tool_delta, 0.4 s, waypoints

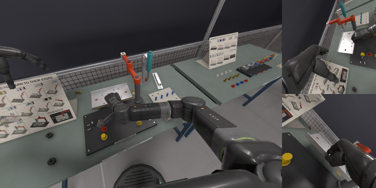R -180 507 391, -17 87 46, -55 -47 69, 0, tips 18 44 122, 20 56 126, 2 52 124, -12 50 121, -27 51 109. L -426 244 317, 0 100 0, -44 0 -90, 96, tips 15 12 123, 21 -106 124, 4 -106 125, -13 -107 122, -28 -104 102. Base. Head -9 47. Camera 615, 0 73 68, 100 0 0

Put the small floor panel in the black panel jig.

R523425442500499501500t501533481i498470484m503490494r501495498l500500500 L500500500500500500500 B500500500
